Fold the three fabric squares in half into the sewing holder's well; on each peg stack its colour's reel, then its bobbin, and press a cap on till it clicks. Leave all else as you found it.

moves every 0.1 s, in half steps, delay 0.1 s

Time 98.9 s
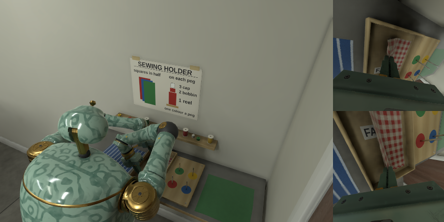C532 R464727447541589480580454462002e501643435 L484727485541589480580455461002e390666489

R485514506497500495500 L485514508499498494500
R487512504497500495500 L487510506
R489508502499500496500 L491508505499500496500
R492506501 L495506503
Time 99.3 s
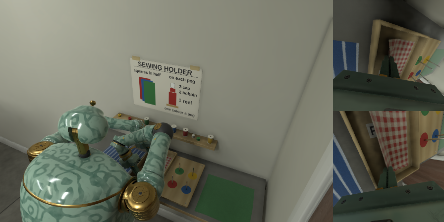C532 R461730449544587478579451463002e496646436 L481730486544587479579451462002e386669490

L496502501
hold
hold
hold
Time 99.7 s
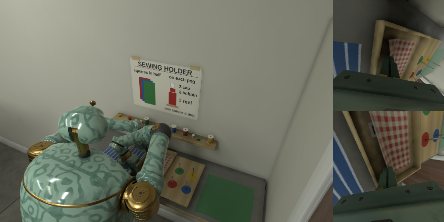C532 R461731449545587478578450463002e494646437 L481731486545587478578450462002e384670490

R498500500500500500512 L500498500500500500512
hold
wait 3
R498498500 L498498500
R494494501 L496494501
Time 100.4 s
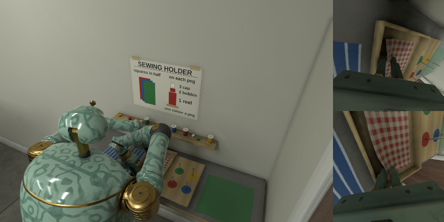C532 R460731449545587478578450463014e494647437 L481731486545587478578450462014e384670490

R491490503 L491490503
R491488505 L489488504
R491488505 L491488503
R491488503 L491486503
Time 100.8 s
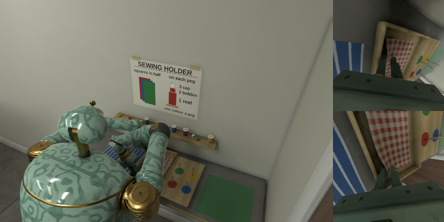C532 R459729450545587478578450463014e493646437 L479730487545587478578450462014e383669490

R489486502 L489486504
R487482504502500502503 L487482506502500502503
R485474508503500507500 L487474506503500507500
R485466508505500509503 L483466507504500511503
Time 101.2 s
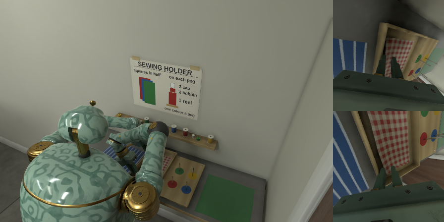C532 R457726451544587479579451463017e491644437 L477727488545587479578450462017e381667491

R483464507505500509500e515488494 L481462507504500511500
R476462508506500513510e515488494 L476460510506500513510
R469458513509500518500 L469456515509500518500
R462456518511500520510 L463454516511500520510
